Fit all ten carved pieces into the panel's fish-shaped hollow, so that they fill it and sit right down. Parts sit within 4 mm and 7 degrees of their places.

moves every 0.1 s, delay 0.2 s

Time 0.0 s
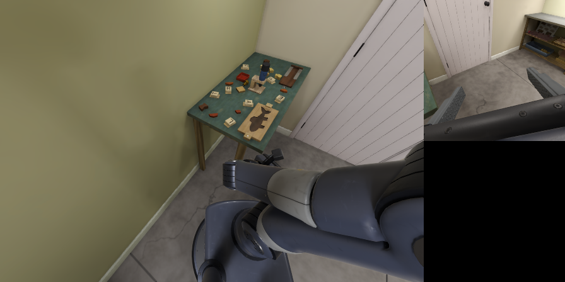C554 R571615305590536525537467413110e547524254

hold
B500499501
B502495503
B504490506
B506485509
B507481513
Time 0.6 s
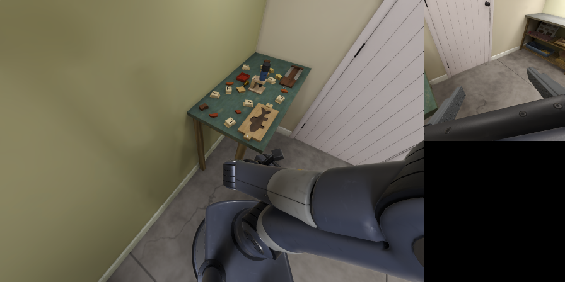C554 R571615305590536525537467413110e547524254

B509476516
B511472518
B513468521
B514463524
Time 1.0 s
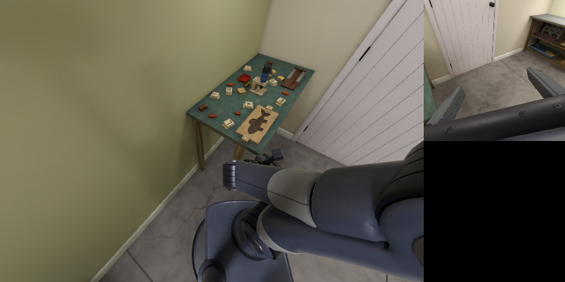C554 R571615305590536525537467413110e547524254

B516459526
B518456528
R501500501 B519452531
B520449533
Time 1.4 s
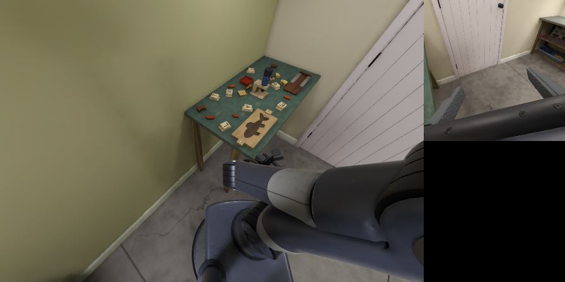C554 R571615305590536525537467413110e547524254

B522446536
B524443538
B524441538
B525438540
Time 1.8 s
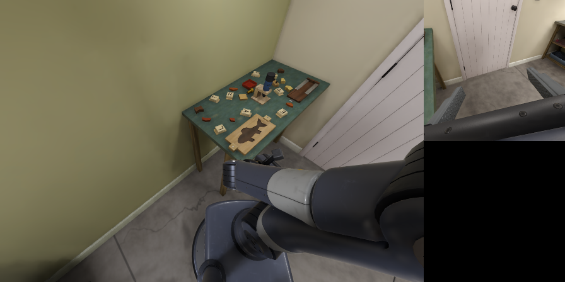C554 R571615305590536525537467413110e546524254

B526437541
B527435543
B528434544
B528432544
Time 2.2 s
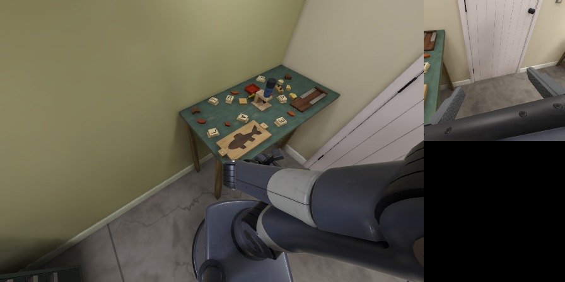C554 R571615305590536525537467413110e547524254

B528432544
B528433544
B528433544
B528434544
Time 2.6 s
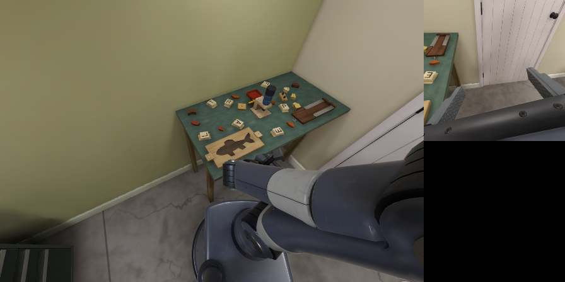C554 R571615305590536525537467413110e546524254

B528434544
B527435543
B526436541
B525437541
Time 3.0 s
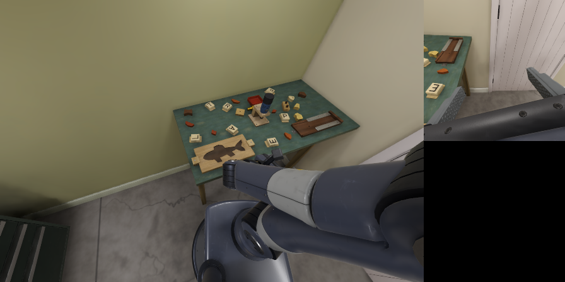C554 R571615305590536525537467413110e546524254

B524440539
B524442538
B523445536
B521448534
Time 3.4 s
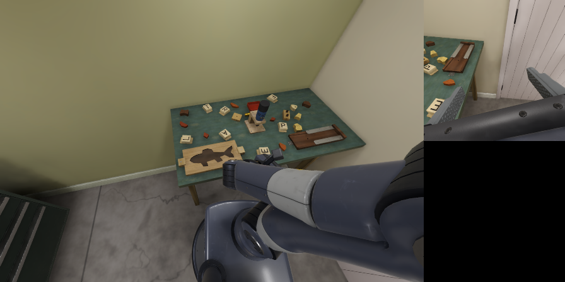C554 R571615305590536525537467413110e546524254

B520450533
B519454530
B517457528
B515461525
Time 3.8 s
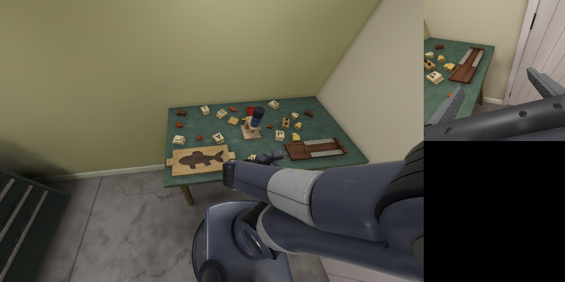C554 R571615305590536525537467413110e546524254

B513466522
B512470519
B510474517
B508479514
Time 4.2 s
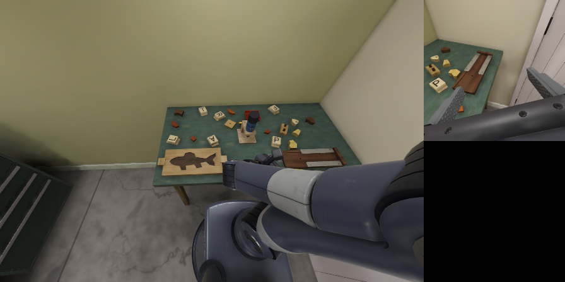C554 R571615305590536525537467413110e546524254

B506483511
B505488508
B503493505
hold
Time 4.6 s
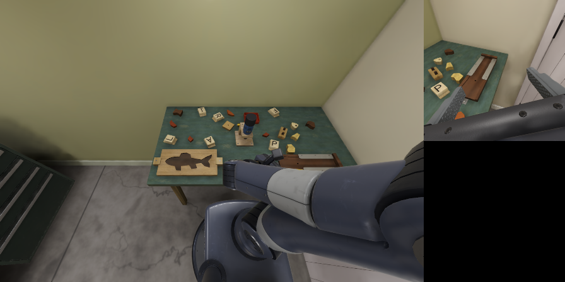C554 R571615305590536525537467413110e546524254

hold
hold
hold
R501500501500501500460
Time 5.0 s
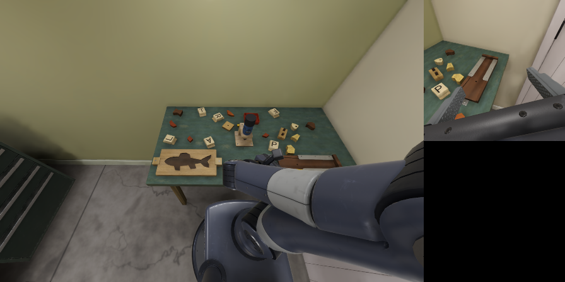C554 R571615305590536525537467413110e547524254

R502499505499506500460
R503500511499512500460
R506503523499517501463
R510507534499521504500
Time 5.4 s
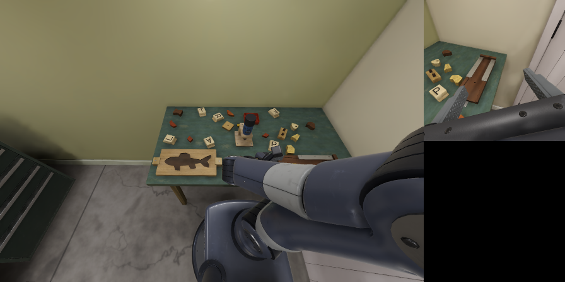C554 R571615308592536516529466411091e542523260

R516513544501520508500
R521517550504516511500
R524520551505512512500
R526522550505508512500
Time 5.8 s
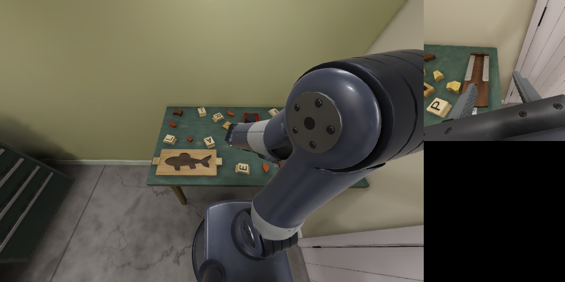C554 R577620325588546490505469405063e536525282

R529523549505505511500
R530523548505503510500
R531524547506501510500
R531524546507500509500
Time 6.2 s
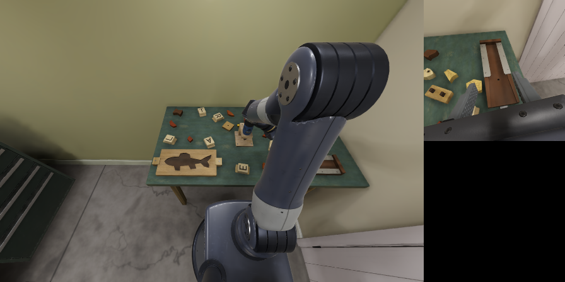C554 R589630347578561484500475403063e541531300

R531524546507498508500
R531524547507497507500
R531523548508496506500
R530523548508495505500
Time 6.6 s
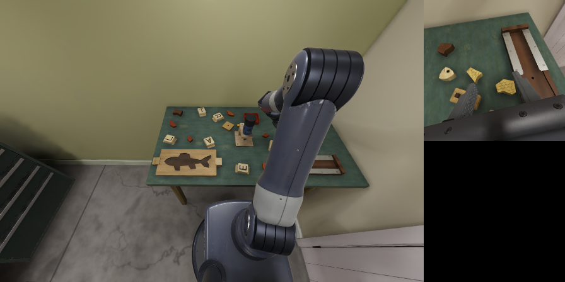C554 R603641367569571491503485401063e550540314

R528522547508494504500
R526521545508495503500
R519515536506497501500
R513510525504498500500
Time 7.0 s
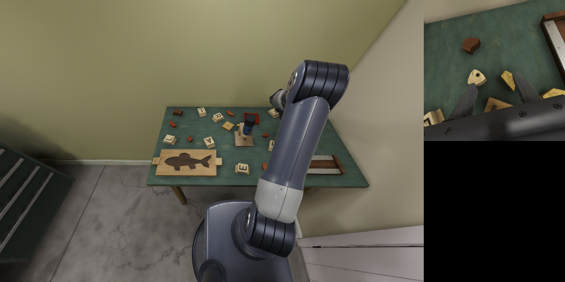C554 R616652388565576503510496401063e559551325

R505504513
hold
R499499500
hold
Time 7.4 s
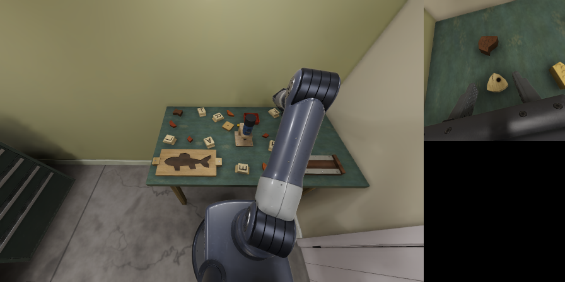C554 R619655395565576506511499401063e561556329

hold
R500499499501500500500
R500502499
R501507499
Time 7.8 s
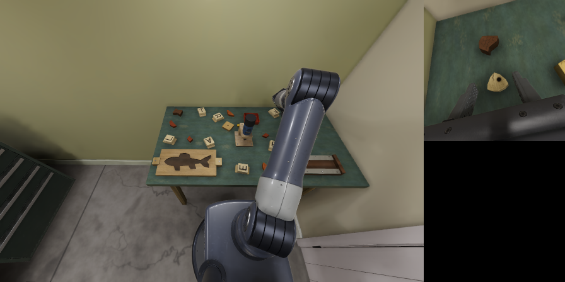C554 R619655395565576507511500401063e561556329

R502512499
R502516499501499500500
R501516499
R500511499500500500500
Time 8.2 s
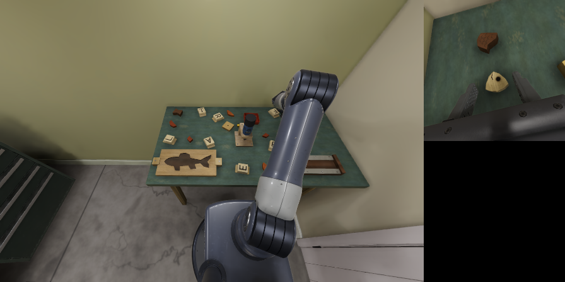C554 R620660395564576508512501401063e563559331

R500506499
hold
hold
hold
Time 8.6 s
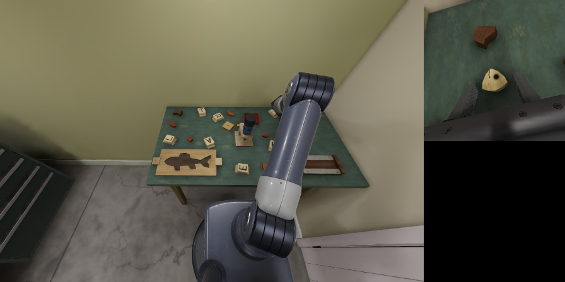C554 R620663395564576508512500401063e563561332

hold
hold
R500498498
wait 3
R500499499500500500467
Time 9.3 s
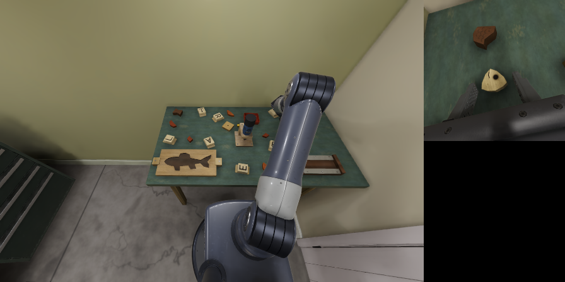C554 R620663395564576508512500401063e563560332

hold
hold
hold
hold
hold
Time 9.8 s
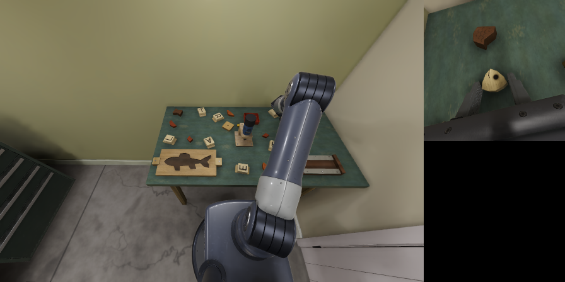C554 R620663394564576508512500401043e563560332

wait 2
R499492499
R498483499
R494470499502498499500
R488459499504496498500
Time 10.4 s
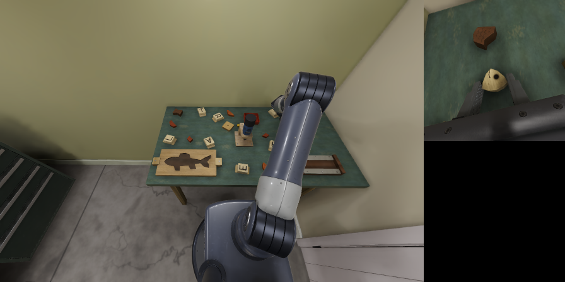C554 R620661394564576508512500401043e562558330

R478451499505492498500
R469450500505487498500
R461451500505482497500
R457455498504480496500
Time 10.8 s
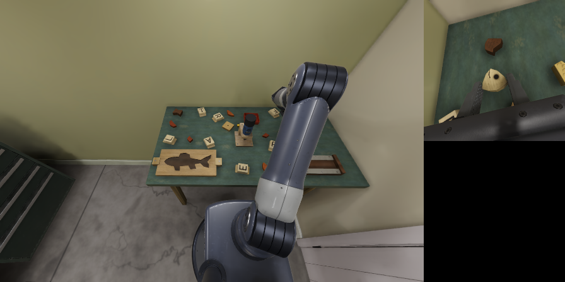C554 R613643395565574519521506403043e555544318

R454458497503479496500
R451462497503477496500
R448467495504476496500
R446470493504476495500
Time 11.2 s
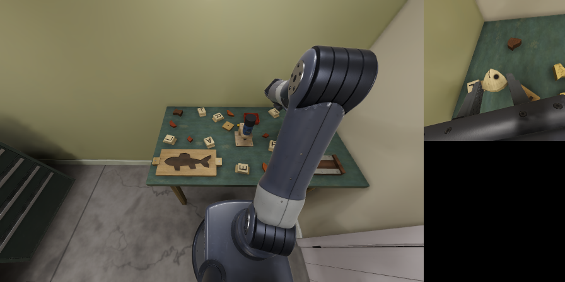C554 R593623394560568543551509414043e546531300

R445474492503475495500
R443479490502474495500
R441484488502474495500
R441488486502474496500
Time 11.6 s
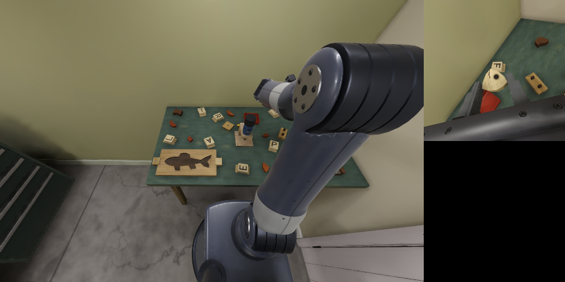C554 R569611391544561566579508440043e540525282

R441493485502473495500
R441497483501472495500
R441501482500472495500
R442505481500472495500
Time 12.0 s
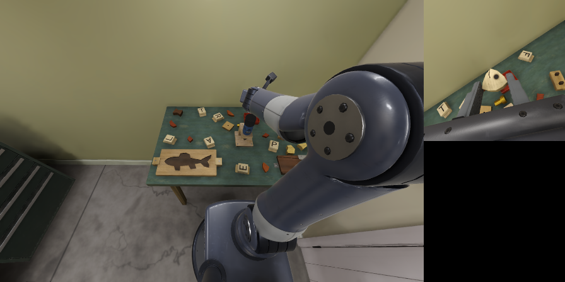C554 R543606384519556580597502476043e539523268

R442509479499472495500
R443512478499472495500
R445516477498472495500
R446520477498472495500
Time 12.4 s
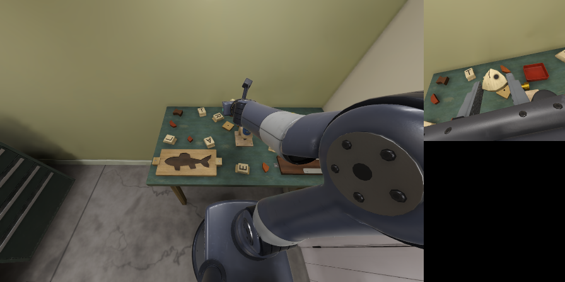C554 R517609375489556582598494518043e540523262

R447523476497471494500
R449526475496471495500
R451529473495471495500
R452531473495471495500
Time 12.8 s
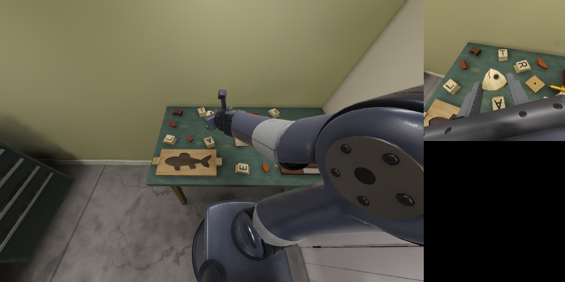C554 R494617364461561569581487557043e538523267

R454533474494471496500
R455535474494471497500
R457536474494472497500
R458539474493473497500
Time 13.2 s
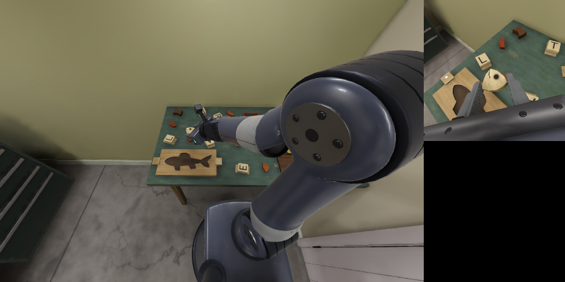C554 R473631351441569542548488587043e530525281

R461541476493476497500
R464540478493480498500
R473533484494487498500
R483525491496493498500
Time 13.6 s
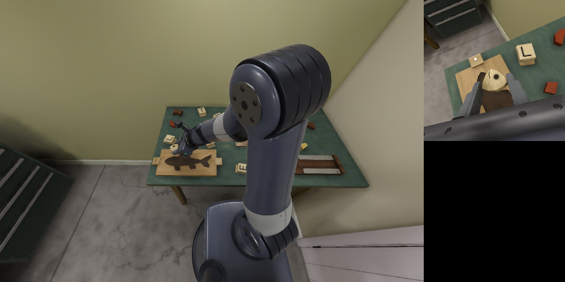C554 R455647340434575511511496599043e517533298

R492513496498497499500
hold
hold
hold
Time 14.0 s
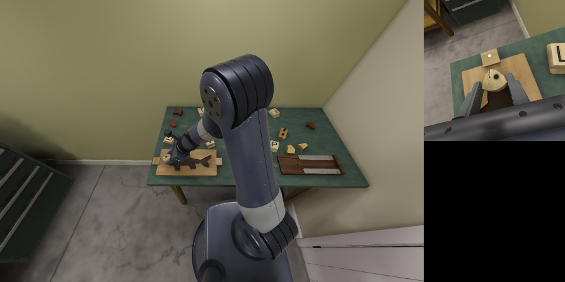C554 R449656336435576500501501600043e511538303

hold
hold
R502500501
hold
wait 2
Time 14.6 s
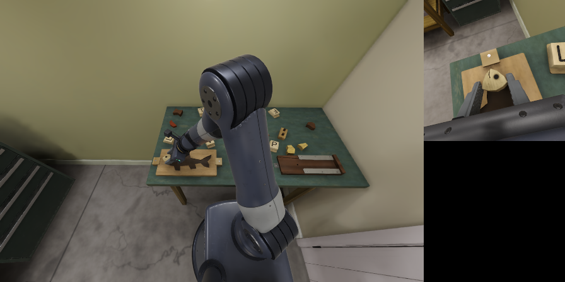C554 R449656337435576500502501600043e511538303

R502500499
R504501499500499500500
R504503499
R503504499
R501504499
R501504500
